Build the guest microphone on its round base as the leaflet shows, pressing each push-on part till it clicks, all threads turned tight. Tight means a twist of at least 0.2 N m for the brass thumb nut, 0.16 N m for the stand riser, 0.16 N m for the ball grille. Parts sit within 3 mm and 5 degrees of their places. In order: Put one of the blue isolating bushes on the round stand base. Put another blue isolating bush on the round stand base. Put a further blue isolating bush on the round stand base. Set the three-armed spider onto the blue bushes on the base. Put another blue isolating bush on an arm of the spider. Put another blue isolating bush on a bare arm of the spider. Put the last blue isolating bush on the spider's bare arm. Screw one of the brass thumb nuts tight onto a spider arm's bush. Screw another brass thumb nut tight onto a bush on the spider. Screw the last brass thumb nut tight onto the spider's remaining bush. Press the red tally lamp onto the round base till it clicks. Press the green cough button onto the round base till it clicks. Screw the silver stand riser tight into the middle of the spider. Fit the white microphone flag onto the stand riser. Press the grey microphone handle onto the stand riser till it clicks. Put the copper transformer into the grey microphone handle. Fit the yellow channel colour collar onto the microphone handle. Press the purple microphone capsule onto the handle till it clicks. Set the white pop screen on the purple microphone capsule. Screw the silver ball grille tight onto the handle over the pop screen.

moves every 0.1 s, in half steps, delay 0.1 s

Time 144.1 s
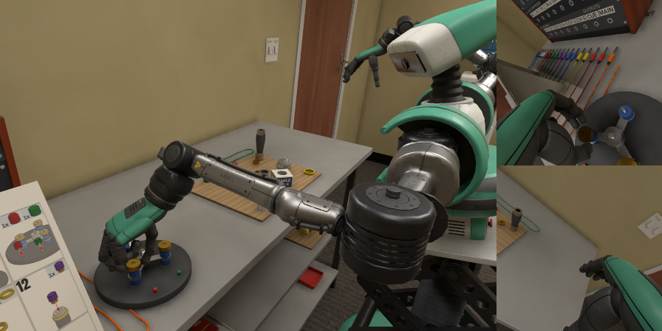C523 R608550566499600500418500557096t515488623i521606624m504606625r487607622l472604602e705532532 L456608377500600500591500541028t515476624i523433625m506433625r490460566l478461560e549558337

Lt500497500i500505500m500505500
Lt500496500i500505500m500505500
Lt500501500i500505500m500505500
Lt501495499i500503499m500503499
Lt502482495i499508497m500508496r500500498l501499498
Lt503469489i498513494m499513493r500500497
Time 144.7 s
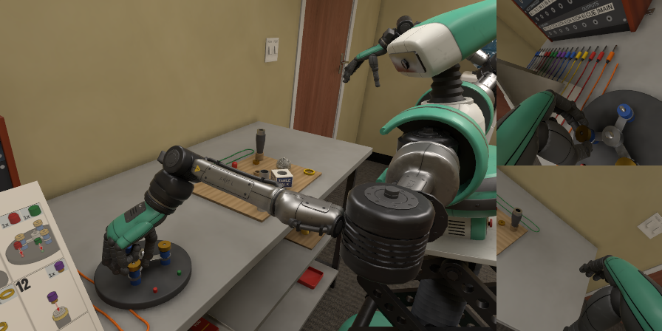C523 R608550566499600500418500557096t515488623i521606624m504606625r487607622l472604602e705532532 L456610377500600500591500541020t515474624i524439626m506439626r490460566l478461560e549558338

L502498500500502500500t503467487i497515494m499514493l501499497
L500498500500518500500t503467487i497516494m499516493r500500497
L500498500500536500500m499516492r500500497l500500498
L500498498500548500500l500500498
L500498500500550500500r500500497l500500498
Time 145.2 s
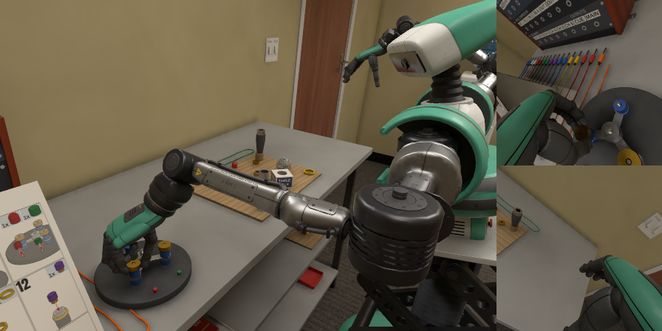C523 R608550566499600500418500557096t515488623i521606624m504606625r487607622l472604602e705532532 L456610377500600500597500525016t517471624i524440625m505440625r490460561l479460556e551558336

L500498500500548502500
L500498500500548502500t500468487i497517493r500499497l500499498
L500498500500548500500
L500498500500548500500
L500498500500550500500t498469487i496517493m501514493r499499498l500499498e502508498
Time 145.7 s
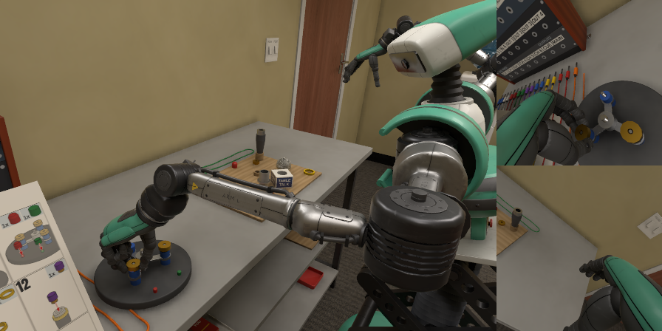C523 R608550566499600500418500557096t515488623i521606624m504606625r487607622l472604602e705532532 L456610377500600499598499482016t518471624i525440625m504441625r491459558l479459553e555557334

L500498500500550502500
L500498500500548502500
L500498500500548500500
L500498500500550500500
L500498500500550500500t496468486r500499500
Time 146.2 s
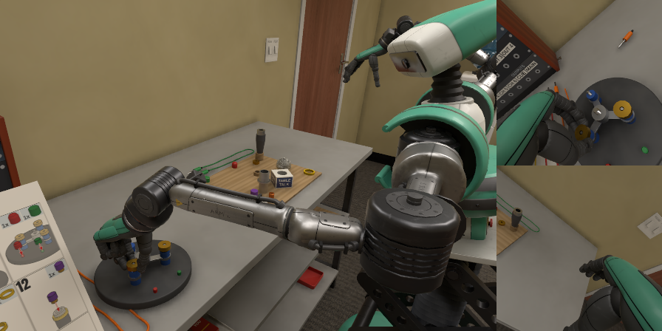C523 R608550566499600500418499557096t515488623i521606624m504606625r487607622l472604602e705532532 L456610378500600500582500442016t518471624i524439625m505441625r490458556l478458551e554558334

L500498500500550500500
L500498502500548500500
L504498504500538500500t500470487i497520492m500512494
L504498504500526500500
L504498502500518500500
